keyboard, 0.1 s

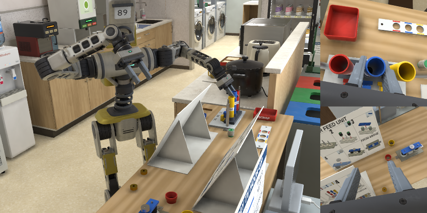R -78 376 1231, 53 72 -45, -65 0 -76, 53. L 382 662 1767, 53 78 -32, -52 0 -85, 28. Base. Camera 804, -1 37 93, 100 4 0

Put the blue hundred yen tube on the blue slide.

L> f4 x28
